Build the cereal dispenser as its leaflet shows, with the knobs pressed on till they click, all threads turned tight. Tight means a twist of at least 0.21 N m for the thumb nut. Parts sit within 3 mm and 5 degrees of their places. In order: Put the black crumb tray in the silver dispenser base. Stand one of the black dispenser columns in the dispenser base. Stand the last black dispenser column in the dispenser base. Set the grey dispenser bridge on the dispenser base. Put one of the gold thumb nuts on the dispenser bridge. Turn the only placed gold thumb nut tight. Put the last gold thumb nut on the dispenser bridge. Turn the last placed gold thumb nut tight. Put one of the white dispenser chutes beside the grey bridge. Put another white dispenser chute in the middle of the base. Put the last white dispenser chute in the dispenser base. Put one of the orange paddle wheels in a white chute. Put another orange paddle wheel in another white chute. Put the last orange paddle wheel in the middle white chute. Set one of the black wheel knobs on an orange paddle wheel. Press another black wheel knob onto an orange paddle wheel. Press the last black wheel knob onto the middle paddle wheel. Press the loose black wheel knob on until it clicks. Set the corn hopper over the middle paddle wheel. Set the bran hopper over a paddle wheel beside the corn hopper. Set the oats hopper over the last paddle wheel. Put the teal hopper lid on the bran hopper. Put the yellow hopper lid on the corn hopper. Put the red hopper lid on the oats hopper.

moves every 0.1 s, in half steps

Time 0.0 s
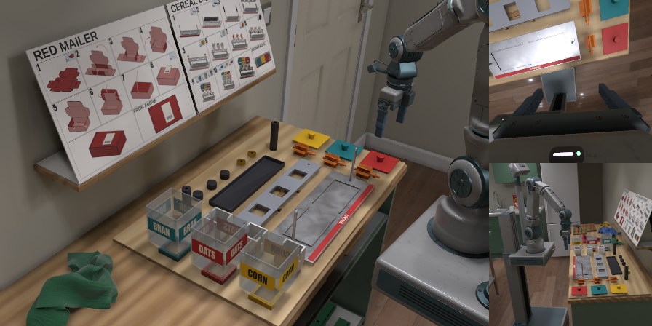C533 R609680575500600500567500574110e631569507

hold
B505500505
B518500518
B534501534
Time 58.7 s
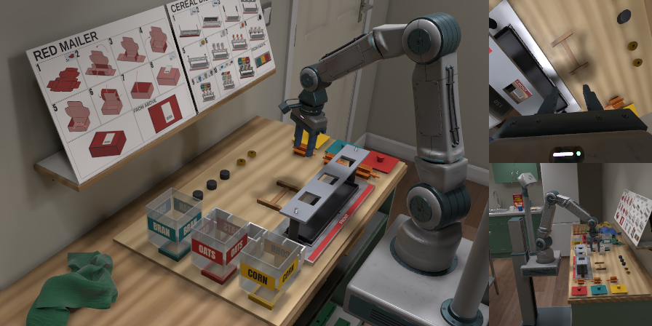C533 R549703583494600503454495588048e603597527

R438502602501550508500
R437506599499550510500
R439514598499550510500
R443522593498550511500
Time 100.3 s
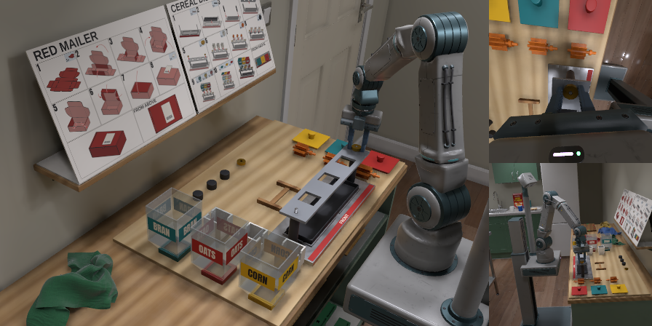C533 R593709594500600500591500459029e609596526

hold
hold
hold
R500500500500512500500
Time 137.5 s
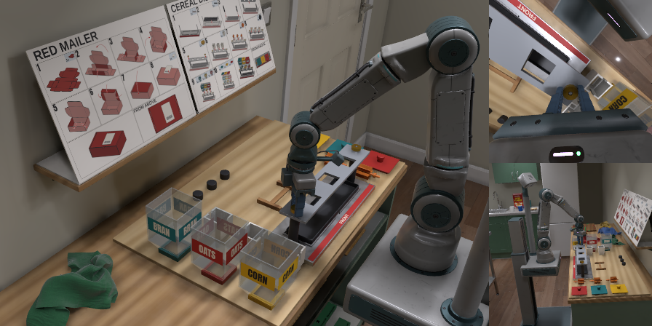C533 R541709516501600500515500401028e606593503

R498498499500498500513
hold
hold
hold
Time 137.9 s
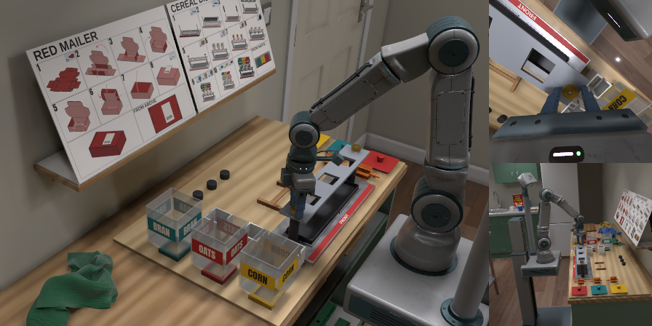C533 R541709515501600500515500401041e606593503

R500500500499488502500
R500500500499448502500
R502500501500404500500
R502500501501380498500
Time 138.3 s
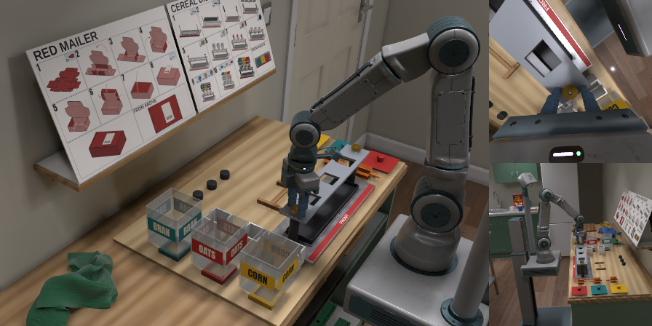C533 R541709515500600500547500412041e607593503

R500500500500376500500
R500500500500374500500
R500500500500374500500
R500500500500374500500
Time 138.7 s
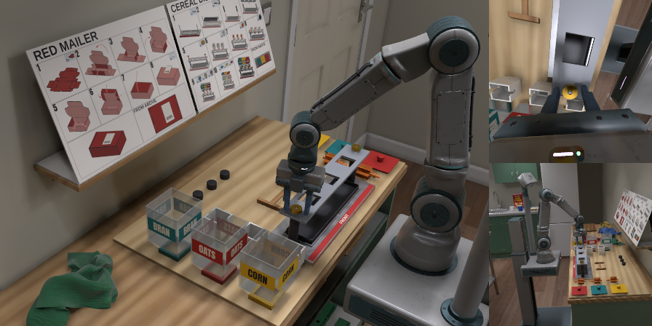C533 R541709515500600500598500478041e607593504

R500500500500376500500
R500500500500374500500
R500500500500374500500
R500500500500374500500
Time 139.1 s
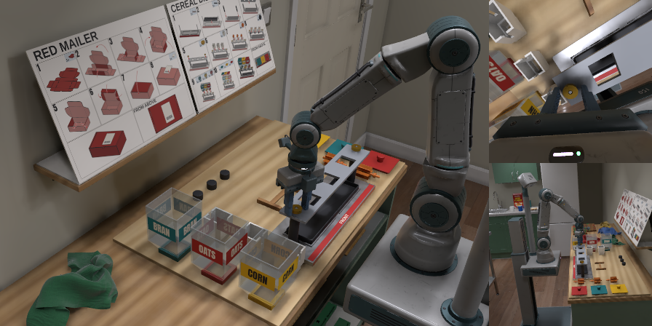C533 R541709515500600500580500560041e607593504

R500500500500376500500
R501500498500376500500
R500500500500374500500
R502500501500374500500
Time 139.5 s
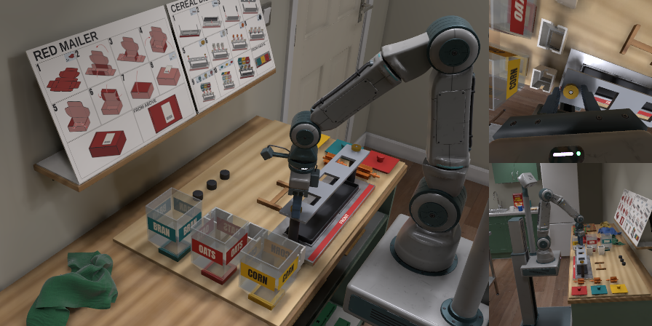C533 R541709515500600500506500600041e607593504

R502500501500374500500
R500500500500374500500
R500500500502374501500
R500500500502376501500
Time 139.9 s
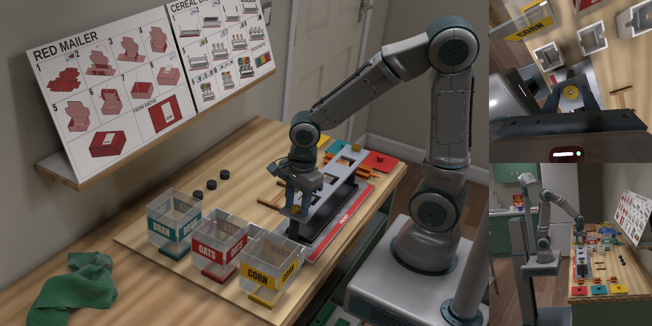C533 R541709515500600499428500569041e607593504

R500500500500376500500
R500500500500374500500
R500500500500374500500
R500498500502374501500
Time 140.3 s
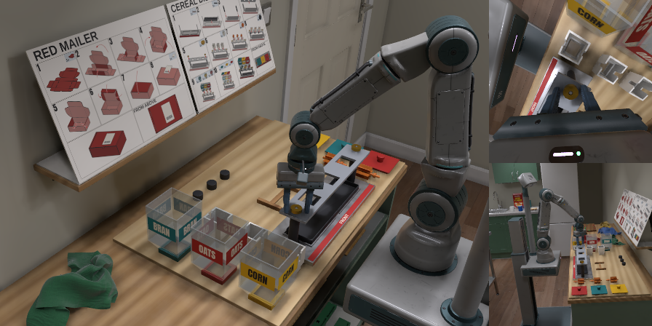C533 R541709515500600500401500490041e607593505

R500498500500376500500
R500500500500376500500
R500500500500386500480
R500500500500426500500
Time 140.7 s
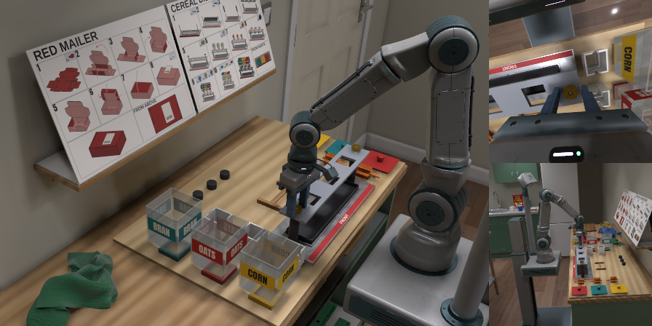C533 R541709515500600500441500419040e607593505

hold
hold
R500500500500510500500
R500500500500548500500
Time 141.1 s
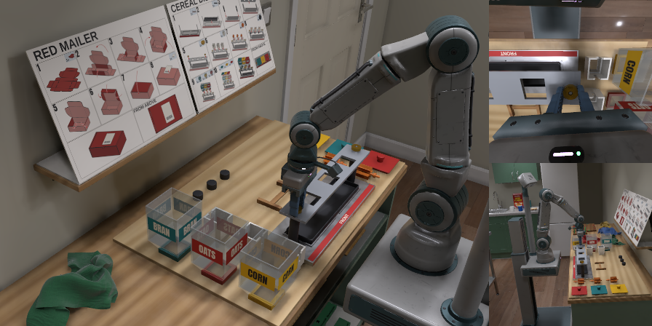C533 R541709515501600500451500413027e607593505

R500500500500588500500
R500500500500610500500
R500500500500612500500
R502500501500612500500
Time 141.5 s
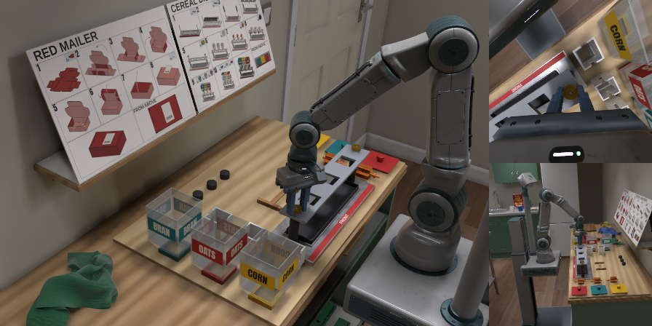C533 R541709515500600500407500462027e607593505

R502500501500614500500
R502500501500614500500
R502500501500614500500
R502500501500614500500
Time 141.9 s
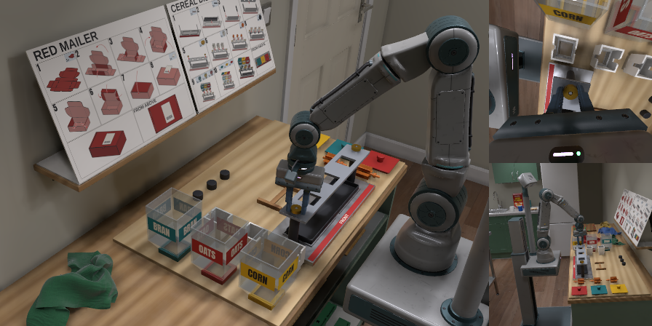C533 R540709515500600500408500538027e607593504

R502500501500614500500
R503500500500614500500
R503500500500614500500
R503500500500612500500
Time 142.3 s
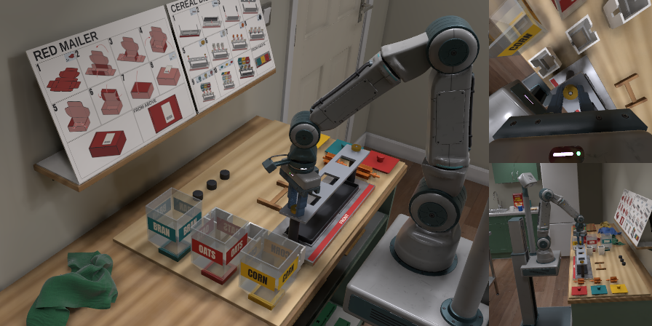C533 R540709515500600500462500593027e607593504

R504500501500612500500
R503500500498614499500
R503500500498614499500
R504500498498614499500
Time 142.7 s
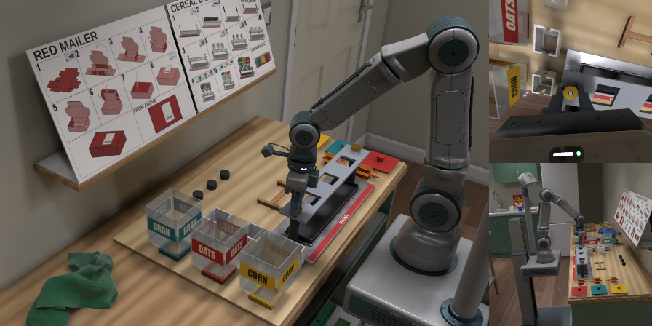C533 R540709516500600500538500592027e606593504

R504500498500610500500
R504500498500598500500
R504500498499584502500
R503500497497578500500
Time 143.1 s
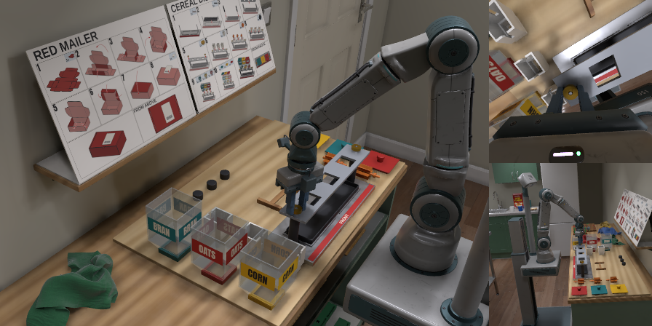C533 R540709516500600501588500547027e607593504

R503500497497576500500
R503500497498576499500
R500500500500488500500
hold
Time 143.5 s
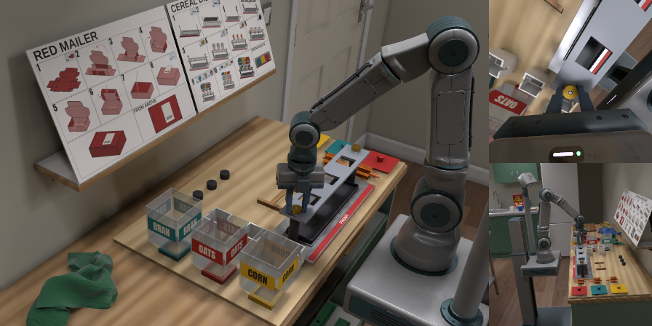C533 R540709516500600500599500515028e606593504

hold
hold
hold
R500500500500510500500
R500500500500520500500
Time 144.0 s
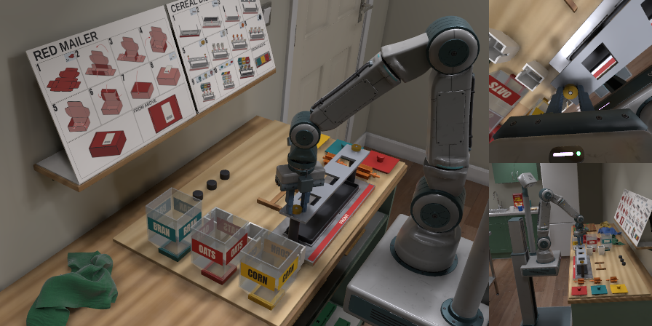C533 R540709516500600500597500526027e606593504

R500500500500518500500
hold
hold
R500500500500504500517
